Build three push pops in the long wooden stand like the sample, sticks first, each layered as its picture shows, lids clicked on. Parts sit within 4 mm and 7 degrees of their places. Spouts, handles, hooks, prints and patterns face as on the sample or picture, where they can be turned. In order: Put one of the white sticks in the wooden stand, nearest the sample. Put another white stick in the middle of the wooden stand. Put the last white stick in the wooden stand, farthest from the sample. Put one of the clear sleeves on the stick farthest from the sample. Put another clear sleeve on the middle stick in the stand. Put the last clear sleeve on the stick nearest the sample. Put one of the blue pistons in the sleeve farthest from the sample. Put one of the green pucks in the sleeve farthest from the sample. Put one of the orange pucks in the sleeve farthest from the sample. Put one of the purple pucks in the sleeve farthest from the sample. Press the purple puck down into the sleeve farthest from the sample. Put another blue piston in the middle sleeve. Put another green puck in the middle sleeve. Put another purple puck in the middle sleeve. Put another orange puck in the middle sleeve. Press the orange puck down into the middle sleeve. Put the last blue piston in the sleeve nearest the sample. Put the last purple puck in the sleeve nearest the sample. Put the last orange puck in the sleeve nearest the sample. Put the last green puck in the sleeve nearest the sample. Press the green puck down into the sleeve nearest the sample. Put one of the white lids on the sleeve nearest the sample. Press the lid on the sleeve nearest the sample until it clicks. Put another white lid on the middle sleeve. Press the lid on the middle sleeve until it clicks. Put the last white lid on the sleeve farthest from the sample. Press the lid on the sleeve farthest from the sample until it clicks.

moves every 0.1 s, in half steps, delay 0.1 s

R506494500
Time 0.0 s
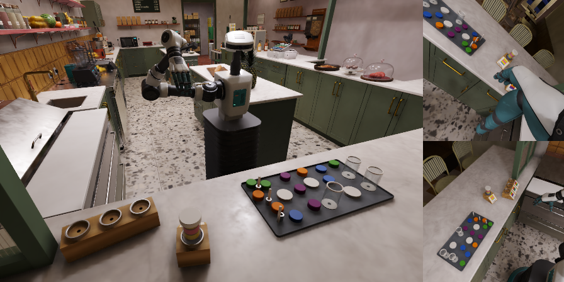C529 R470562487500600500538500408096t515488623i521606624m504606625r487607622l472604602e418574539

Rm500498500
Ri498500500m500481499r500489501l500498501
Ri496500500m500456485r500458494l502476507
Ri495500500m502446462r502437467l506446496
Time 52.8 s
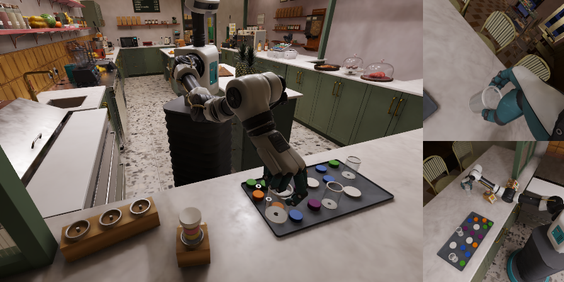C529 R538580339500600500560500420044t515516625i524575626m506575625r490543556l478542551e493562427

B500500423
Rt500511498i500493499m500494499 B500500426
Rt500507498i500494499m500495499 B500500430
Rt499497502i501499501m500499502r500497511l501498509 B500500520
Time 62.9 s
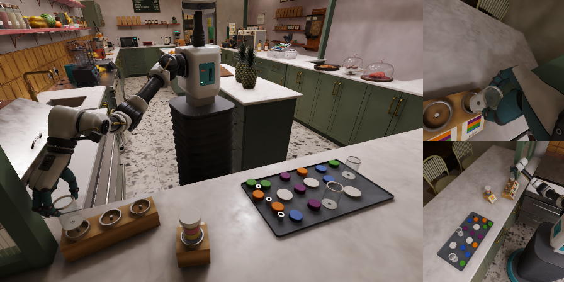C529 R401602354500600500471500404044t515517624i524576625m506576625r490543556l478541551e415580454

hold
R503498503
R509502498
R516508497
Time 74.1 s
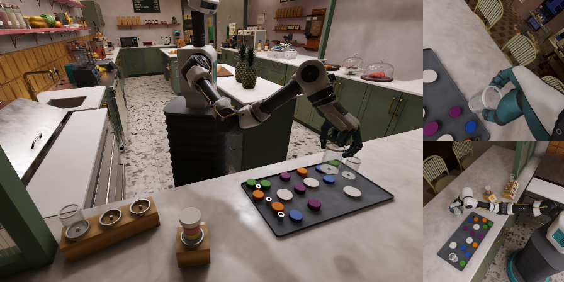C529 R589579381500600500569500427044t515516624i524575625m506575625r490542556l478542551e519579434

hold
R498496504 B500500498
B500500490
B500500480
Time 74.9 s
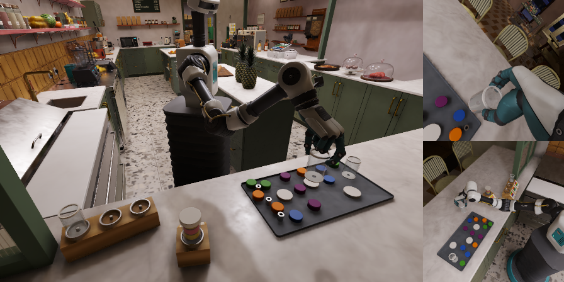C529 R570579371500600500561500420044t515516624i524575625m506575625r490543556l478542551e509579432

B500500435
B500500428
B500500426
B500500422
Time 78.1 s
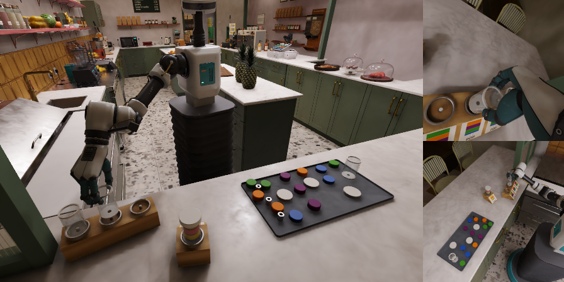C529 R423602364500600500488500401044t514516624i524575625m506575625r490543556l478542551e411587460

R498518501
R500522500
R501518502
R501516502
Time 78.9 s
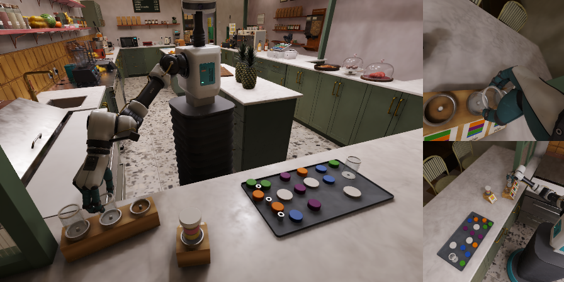C529 R422609363500600500488500401044t514516624i524575625m506575625r490543556l478542551e411589462

hold
Rt501511498i500494499m500495499
Rt500504500i500498500m500498500
Rt500499500i500501500m500501500
Rt500497500i500503500m500503500
Rt500495500i500505500m500505500
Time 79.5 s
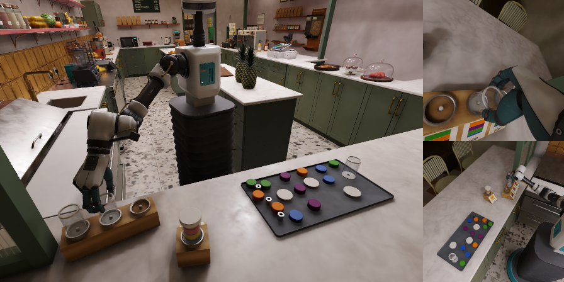C529 R422609364500600500488500401047t514514624i524576626m506577625r490543556l478542551e411589462

Rt500491500i499511500m500511500r500498503l500499501
Rt501494500i500508500m500508500r500498506l501498505
Rr500498506l500499504
R501494502r500500502l500499502
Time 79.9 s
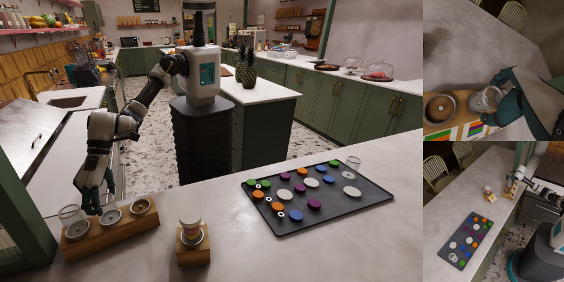C529 R422609364500600500488500401064t515507624i524586626m506586625r490541560l479540554e411589462

R501478502r500500502l500500502
R503462503r500500502
R507448502
R513442499r500500502l500500502
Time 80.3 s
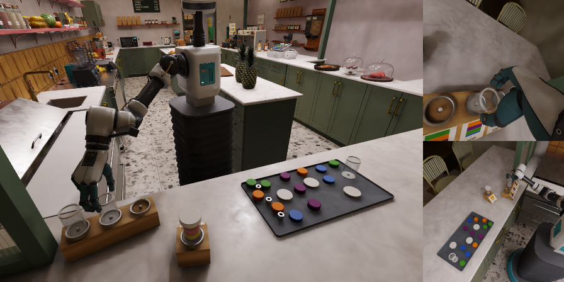C529 R422605363500600500488500401065t515507624i524586626m506587625r490541563l478540557e411588461

R522442494502498499500r500500502
R529450493
R527468495500498500500r500500501l501500501
R521486497
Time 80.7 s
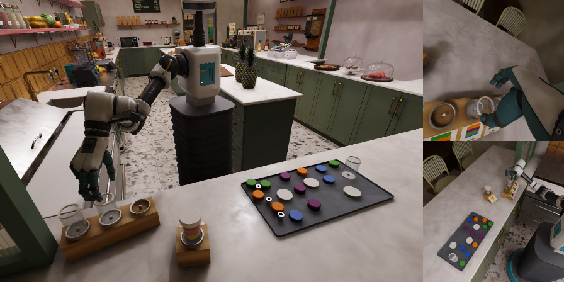C529 R427594362500600500489500401065t515507624i524586626m506587625r490541565l478540559e417585456

hold
hold
hold
hold
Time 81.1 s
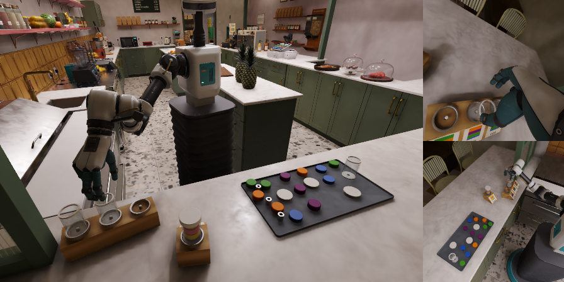C529 R429593361500600500489500401065t515507624i524586626m506587625r490541566l479540559e421585454

hold
B500500504
B500500512
B500500522
B500500531
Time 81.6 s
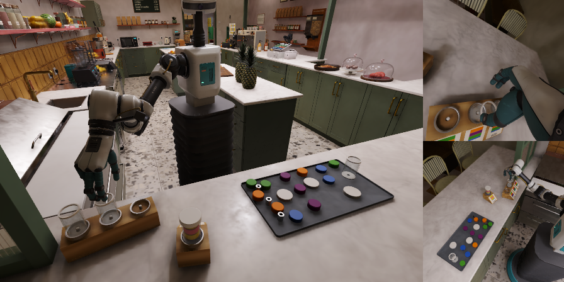C529 R432593360500600500491500400065t515507624i524586626m506587625r490541566l479540559e422585453

B500500539
B500500546
B500500553
B500500559
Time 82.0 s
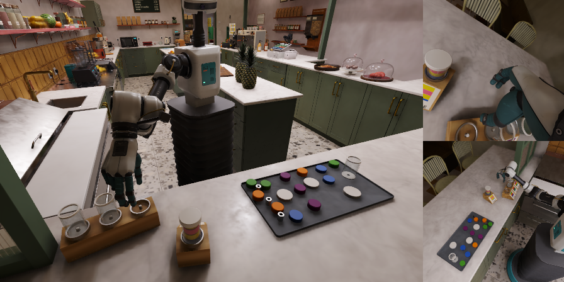C529 R453593355500600500502500400065t515507624i524586626m506587625r490541566l479540559e433585446

B500500566
B500500571
B500500576
B500500578
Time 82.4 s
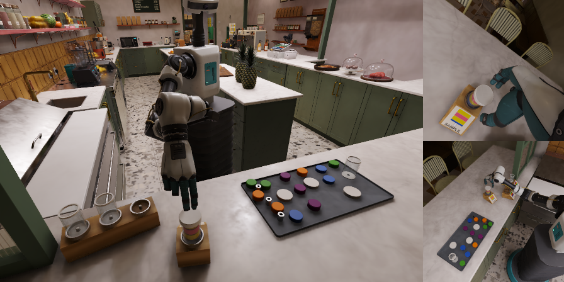C529 R491593352500600500522500402065t515507624i524586626m506587625r490541566l479540559e453585437

B500500580
B500500581
B500500582
B500500582
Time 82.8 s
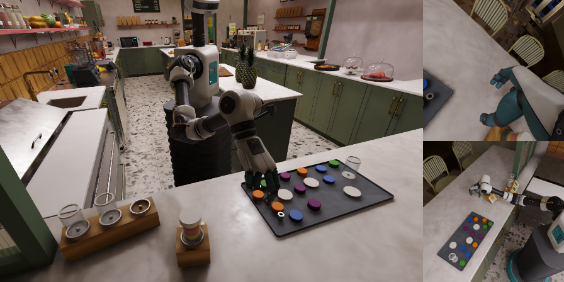C529 R536593358500600500544500410065t515507624i524586626m506587625r490541566l479540559e480585432

B500500579
B500500576
B500500572
B500500569
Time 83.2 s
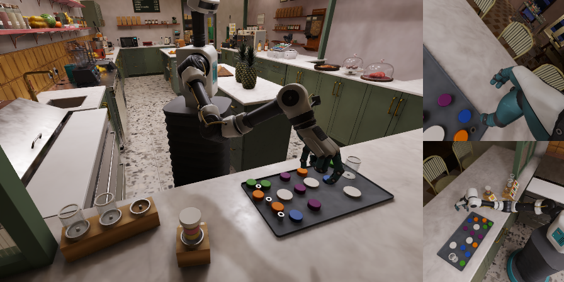C529 R580593376500600500565500424065t515507624i524586626m506587625r490541566l479540559e507585434

B500500563
B500500556
B500500550
B500500542
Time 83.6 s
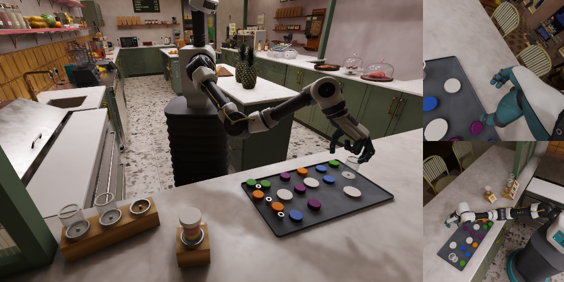C529 R611593397500600500578500438065t515507624i524586626m506587625r490541566l479540559e528585440

B500500535
B500500526
B500500517
B500500508
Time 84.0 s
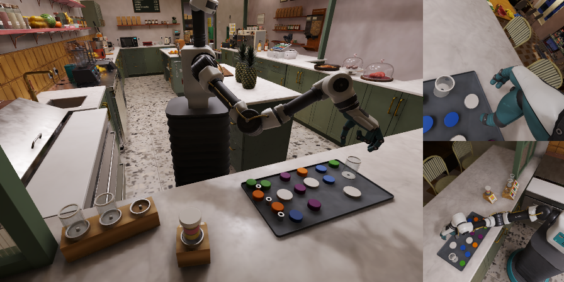C529 R625593410500600500584500446065t515507624i524586626m506587625r490541566l479540559e539585444

hold
hold
R508510515
R519528528500498500500
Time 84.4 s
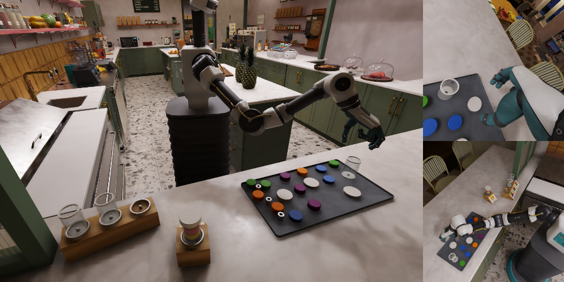C529 R628593413500600500585500448065t515507624i524586626m506587625r490541566l479540559e541585445

R533546540500494500500
R539558548499492498500
R541562552499492498500
R538562549500492500500
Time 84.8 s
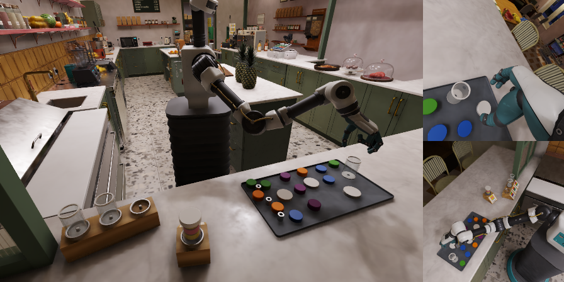C529 R635603420500600500587500451065t515507624i524586626m506587625r490541566l479540559e544590453

R530548540500492500500
R519532528
R508514515499498498500
R500502506
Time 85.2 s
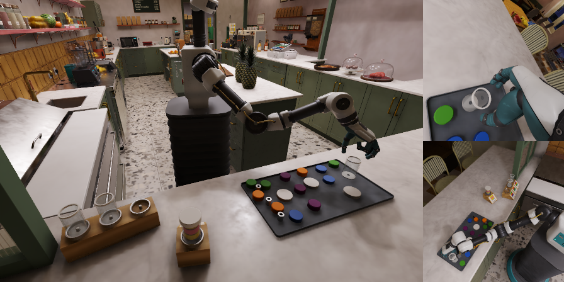C529 R642614429500600500590500455065t515507624i524586626m506587625r490541566l479540559e548594462

R498496501
hold
R497498503
R498514504
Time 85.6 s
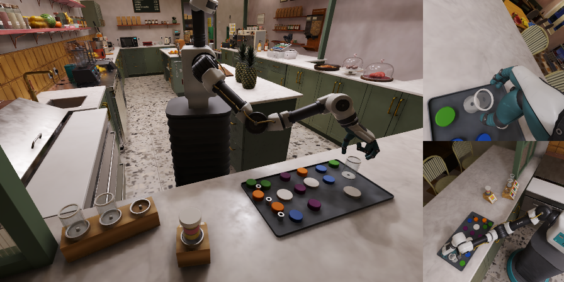C529 R642615429500600500590500456065t515507624i524586626m506587625r490541566l479540559e548594463

R500532506
R500538506
R498532504
R497518503
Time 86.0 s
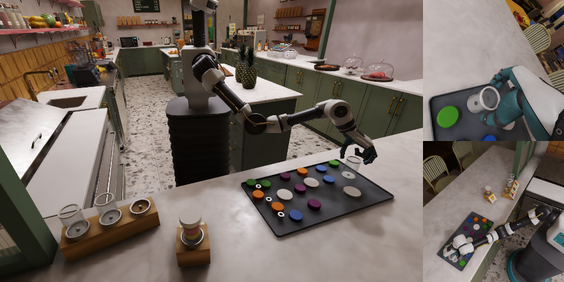C529 R643621429500600500590500456065t515507624i524586626m506587625r490541566l479540559e547596464

hold
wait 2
Rt500505500i500496500m500495500
R498496501
Rt500505500i500495500m500495500
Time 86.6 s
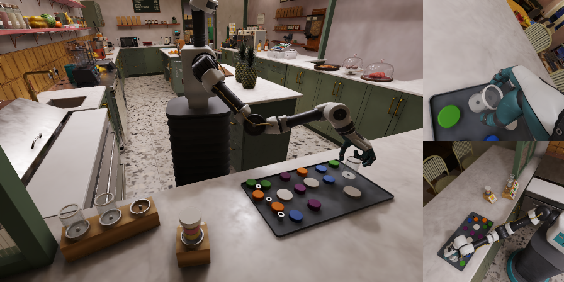C529 R643624430500600500590500456063t515508624i524585626m506585625r490541566l479540559e547597464

Rt500504500i500495500m500495500
Rt500504500i500495500m500495500
Rt500504500i500495500m500495500
Rt500504500i500495500m500495500
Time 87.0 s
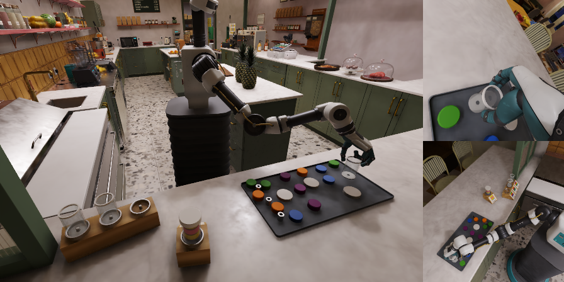C529 R643624429500600500590500456050t515514624i524579626m506578625r490541566l479540559e547597464

Rt500499500i500494500m500495500
Rt500503500i499498500m500499500
Rt500510499i499498499m500498499r500500498l500500499
Rt501517498i499496499m500496498r500500497l500500497
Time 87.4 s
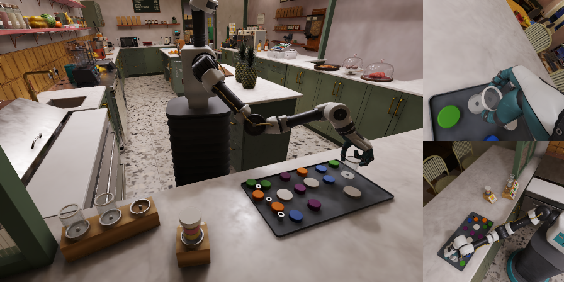C529 R643624429500600500590500456047t515513625i524575626m506575626r490541566l479540559e547597464

Ri500494499m500494498r500500497
R497484503t501515498i499491499m500492498r500500497l501501498
R494464502r500500497l501501498
R486440502500498500500m500492498r500500497l500501498
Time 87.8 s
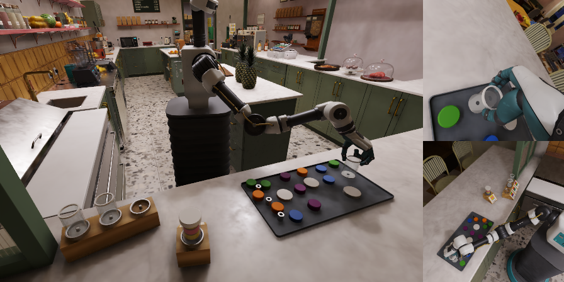C529 R643622430500600500590500456044t515516625i524576625m506575625r490541562l479540556e547596464

R474420501r500500497l500500498
R464408502500496500500
R460406503500496500500r500501497l500501498
R457408503500494500500
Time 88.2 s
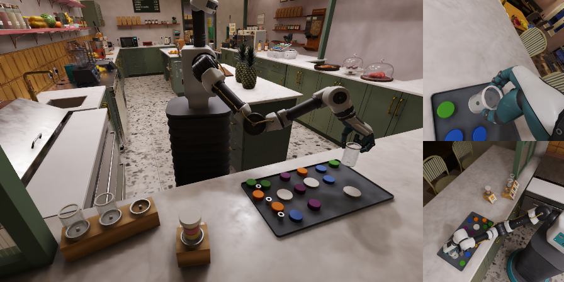C529 R637606430500600500591500458044t515516625i523575626m506575625r490540559l479541553e546594459

R454406503
R453412501501496502500
R454418503501494502500r499501499l500500499
R457432503
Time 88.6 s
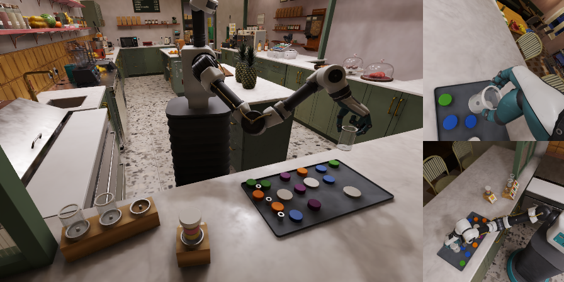C529 R628587430500600500592500461044t515516625i523575626m506575625r490541557l478542552e543589451

R464454502500496500500
R476476503
R489490502
hold
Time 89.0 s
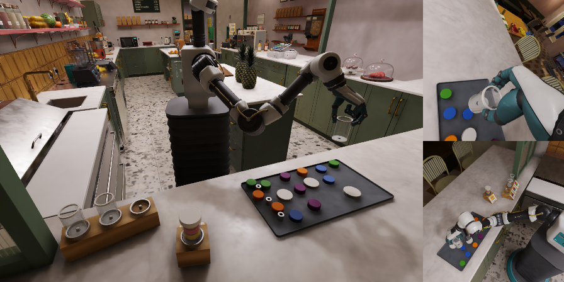C529 R622580430500600500593499463044t515516625i523575626m506575625r490542556l478542551e539585444

hold
hold
hold
hold
B500500496
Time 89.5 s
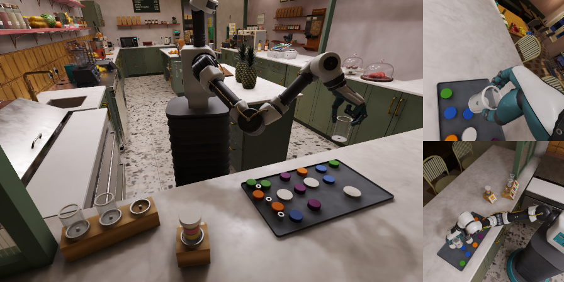C529 R622580430500600500593500463044t515516625i523575626m506575625r490542556l478542551e539584443

B500500488
B500500479
B500500471
B500500462
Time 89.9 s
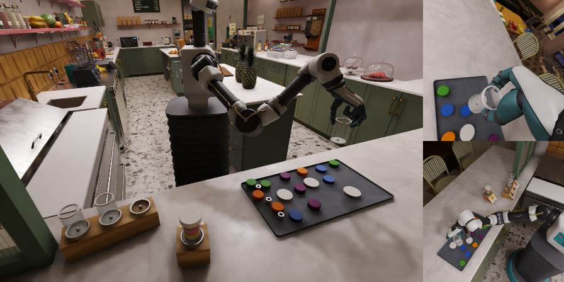C529 R619580427500600500592500461044t515516625i523575626m506575625r490542556l478542551e536584442

B500500454
B500500446
B500500441
B500500435
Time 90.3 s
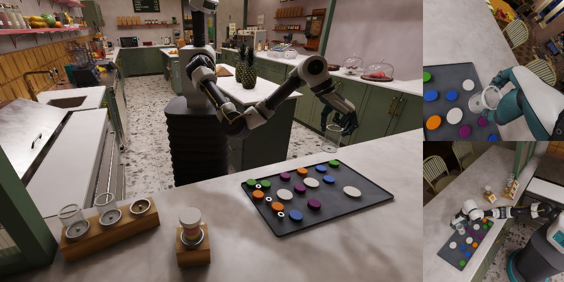C529 R601580409500600500585500448044t515516625i523575626m506575625r490542556l478542551e521584436

B500500429
B500500425
B500500423
B500500420
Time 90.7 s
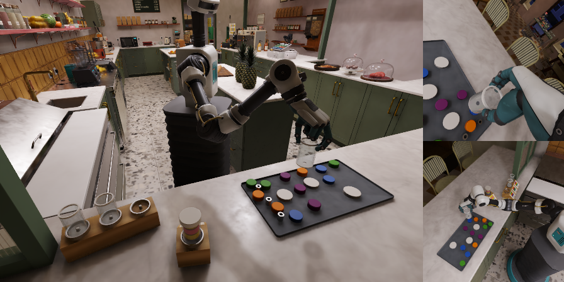C529 R574580390500600500574500433044t515516625i523575626m506575625r490542556l478542551e498584431

B500500419
B500500418
B500500420
B500500419
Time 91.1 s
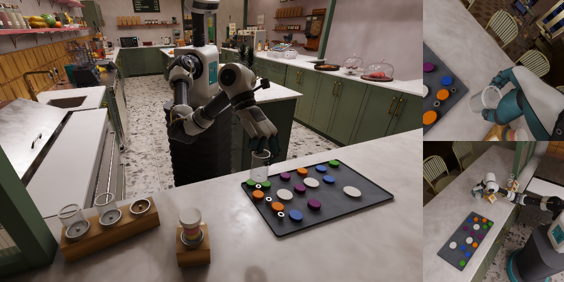C529 R529580373500600500554500416044t515516625i523575626m506575625r490542556l478542551e470584432

B500500423
B500500427
B500500431
B500500436
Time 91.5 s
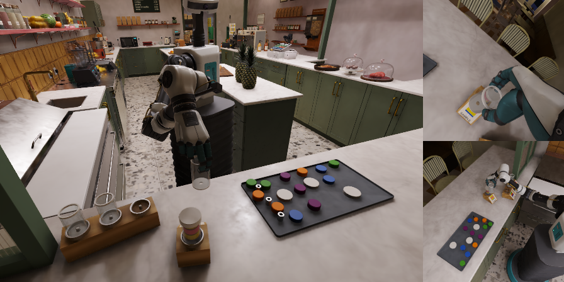C529 R487580368500600500532500405044t515516625i523575626m506575625r490542556l478542551e444584440

B500500442
B500500448
B500500456
B500500464
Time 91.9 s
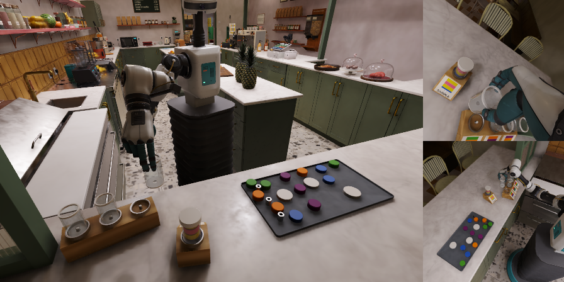C529 R459580370500600500516500401044t515516625i523575626m506575625r490542556l478542551e426584449

B500500472
B500500480
B500500489
hold
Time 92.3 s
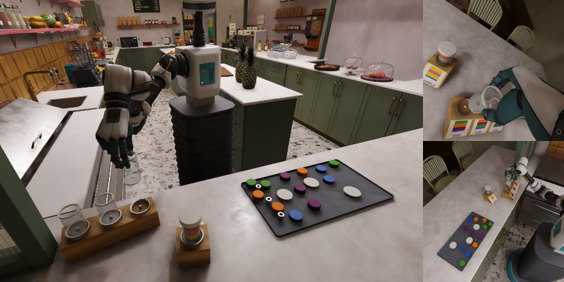C529 R440580375500600500506500400044t515516625i523575626m506575625r490542556l478542551e418584455

hold
hold
hold
hold
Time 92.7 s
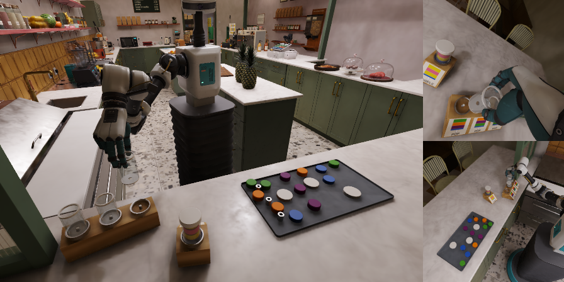C529 R439580375500600500505500400044t515516625i523575626m506575625r490542556l478542551e417585455

R504518502
R508546501
R511570501
R514580501
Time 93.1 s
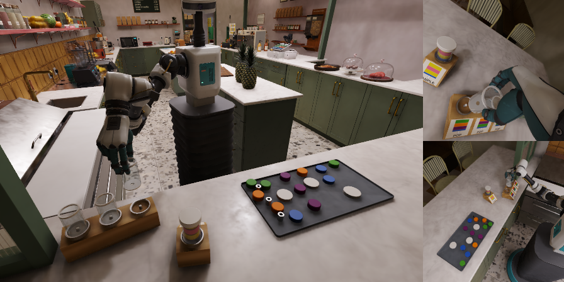C529 R440587374500600500505500400044t515516625i523575626m506575625r490542556l478542551e417587457

R513574502
R510552502i500492499r500501499
R506524500
R504506502
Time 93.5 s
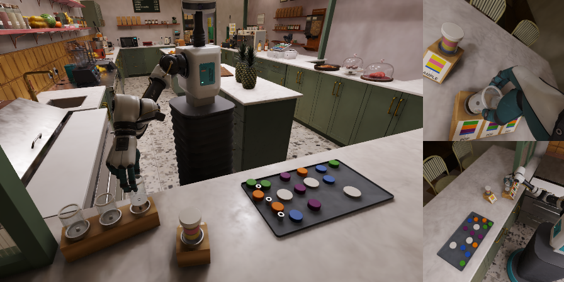C529 R442601374500600500505500400044t515516625i524575626m506575625r490543556l478542551e417594463

hold
hold
R498506501
R497516500
R498520501
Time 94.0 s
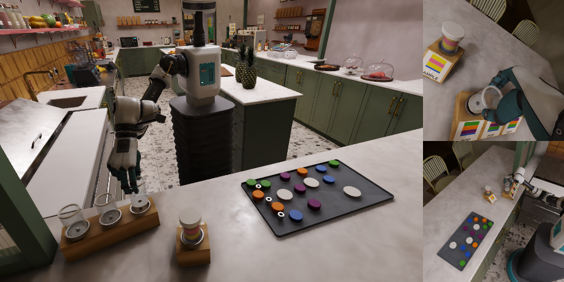C529 R442602374500600500505500400044t515516625i524575626m506575625r490543556l478542551e417595463

R500516503
R500516503
R498516501
R500510503
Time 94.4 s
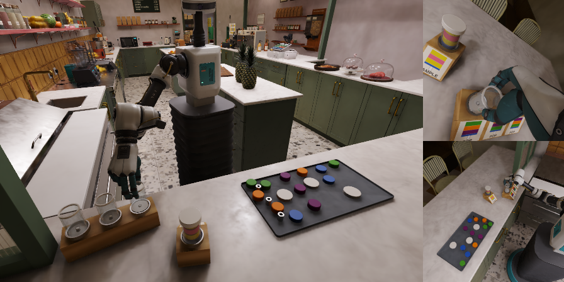C529 R442607374500600500505500400044t515516625i524575626m506575625r490543556l478542551e416596465

hold
hold
Rt500508499i500496499m500496499
Rt499500500i500499500m500499500
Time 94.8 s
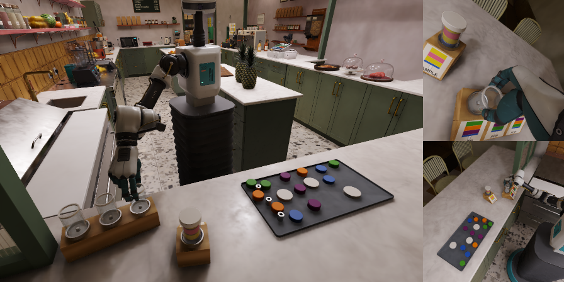C529 R442609374500600500505500400044t515516625i524575626m506575625r490543556l478542551e416597466

Rt500498500i500502500m500502500
Rt500496500i500504500m500504500
Rt501491500i500511500m500511500r500499502l500499501
Rt500493500i499510500m500510500r500498506l500500503
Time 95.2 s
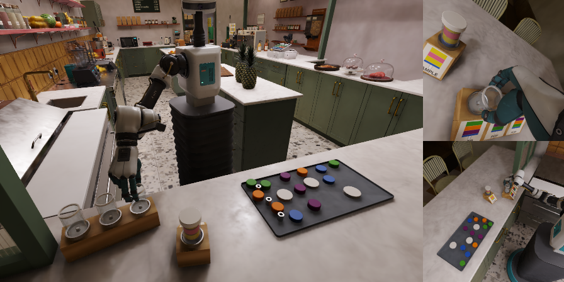C529 R442609374500600500505500400052t515512625i525579626m506579625r490543556l478542551e416597466

Ri499506500m500506500r500498506l500499504
Ri499501500r500497504l501497504
R501484502t500501500r500500504l501498504
R501464502t500501500l501499504
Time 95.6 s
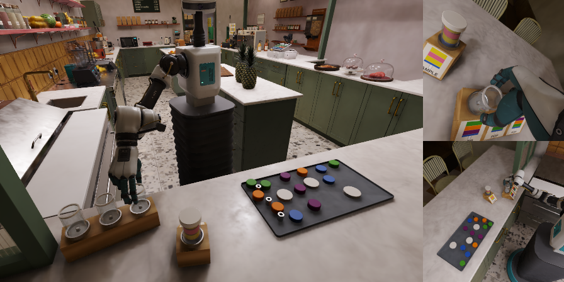C529 R442609374500600500505500400065t515506625i524587626m506587625r490540562l478540555e416597466

R508448503500498500500r500501503
R522442504500492500500
R543444507500484500500
R565448510500476500500
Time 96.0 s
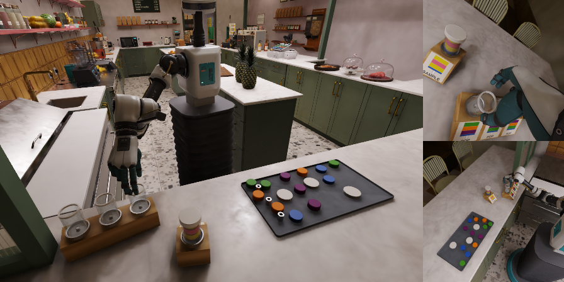C529 R444599374500600500509500400065t515507625i523587626m506587625r490540566l479539559e418594462

R570462510500474500500
R559482509500480500500
R538496507500488500500
hold
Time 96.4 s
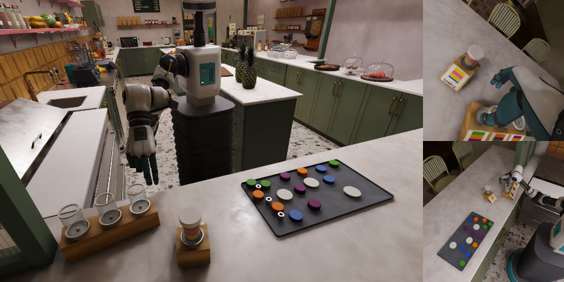C529 R458593375500600500525500403064t515507625i523587626m506587625r490540566l479539559e429594458

hold
hold
hold
B500500502
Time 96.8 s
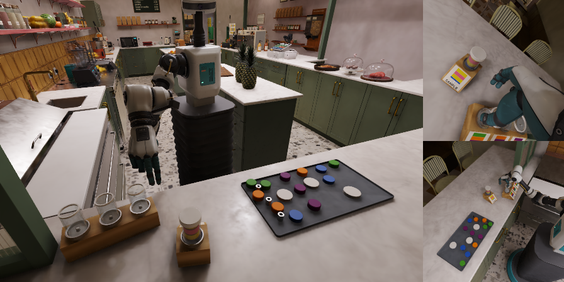C529 R458593375500600500526500403064t515507625i523587626m506587625r490540566l479539559e431595457

B500500509
R503496503 B500500519
B500500529
B500500538
